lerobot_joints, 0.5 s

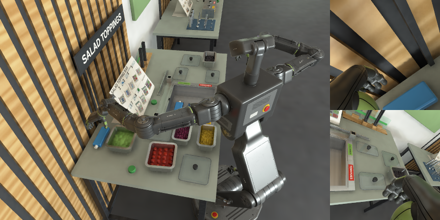R joints 75 94 -55 133 85 -72 33, 366 -334 1102, 1 0 -100, 99 15 1, 63, tips 15 7 124, 21 86 125, 4 86 126, -13 86 121, -28 88 109. L joints 74 74 -79 64 63 -55 43, 506 663 957, -1 1 -100, -70 -71 0, 72, tips 15 -3 124, 21 -90 126, 4 -90 125, -12 -91 122, -27 -92 108. Torso joints 450. Base. Camera -589 823 2019, 63 -36 -68, -53 -85 -5
{"right_j1.pos": 75.3, "right_j2.pos": 94.3, "right_j3.pos": -55.0, "right_j4.pos": 133.2, "right_j5.pos": 84.9, "right_j6.pos": -72.0, "right_j7.pos": 33.4, "right_grip.pos": 66, "right_thumb_x.pos": 14.8, "right_thumb_y.pos": 7.4, "right_thumb_z.pos": 124.3, "right_index_x.pos": 20.9, "right_index_y.pos": 85.6, "right_index_z.pos": 125.0, "right_middle_x.pos": 4.0, "right_middle_y.pos": 86.1, "right_middle_z.pos": 125.6, "right_ring_x.pos": -13.0, "right_ring_y.pos": 86.0, "right_ring_z.pos": 121.4, "right_little_x.pos": -27.5, "right_little_y.pos": 88.4, "right_little_z.pos": 109.3, "left_j1.pos": 74.3, "left_j2.pos": 74.5, "left_j3.pos": -79.3, "left_j4.pos": 63.5, "left_j5.pos": 63.0, "left_j6.pos": -55.3, "left_j7.pos": 43.0, "left_grip.pos": 75, "left_thumb_x.pos": 14.8, "left_thumb_y.pos": -3.2, "left_thumb_z.pos": 124.4, "left_index_x.pos": 21.0, "left_index_y.pos": -89.9, "left_index_z.pos": 125.9, "left_middle_x.pos": 4.1, "left_middle_y.pos": -90.0, "left_middle_z.pos": 125.4, "left_ring_x.pos": -12.4, "left_ring_y.pos": -90.9, "left_ring_z.pos": 121.6, "left_little_x.pos": -27.5, "left_little_y.pos": -92.4, "left_little_z.pos": 108.0, "t1.pos": 449.7, "forward.pos": 0.0, "left.pos": 0.0, "turn_left.pos": 0.0}

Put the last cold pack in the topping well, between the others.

{"right_j1.pos": 75.3, "right_j2.pos": 94.3, "right_j3.pos": -55.0, "right_j4.pos": 133.2, "right_j5.pos": 84.8, "right_j6.pos": -72.0, "right_j7.pos": 33.5, "right_grip.pos": 66, "right_thumb_x.pos": 14.9, "right_thumb_y.pos": 7.4, "right_thumb_z.pos": 124.3, "right_index_x.pos": 20.8, "right_index_y.pos": 85.5, "right_index_z.pos": 125.0, "right_middle_x.pos": 4.1, "right_middle_y.pos": 86.1, "right_middle_z.pos": 125.6, "right_ring_x.pos": -12.9, "right_ring_y.pos": 86.2, "right_ring_z.pos": 121.4, "right_little_x.pos": -27.5, "right_little_y.pos": 88.3, "right_little_z.pos": 109.3, "left_j1.pos": 69.1, "left_j2.pos": 71.3, "left_j3.pos": -80.0, "left_j4.pos": 58.8, "left_j5.pos": 63.3, "left_j6.pos": -48.9, "left_j7.pos": 44.4, "left_grip.pos": 75, "left_thumb_x.pos": 15.0, "left_thumb_y.pos": -3.0, "left_thumb_z.pos": 124.5, "left_index_x.pos": 21.0, "left_index_y.pos": -89.3, "left_index_z.pos": 125.8, "left_middle_x.pos": 4.1, "left_middle_y.pos": -90.1, "left_middle_z.pos": 125.4, "left_ring_x.pos": -12.5, "left_ring_y.pos": -90.6, "left_ring_z.pos": 121.6, "left_little_x.pos": -27.1, "left_little_y.pos": -91.8, "left_little_z.pos": 108.2, "t1.pos": 449.7, "forward.pos": 0.0, "left.pos": 0.1, "turn_left.pos": 0.0}
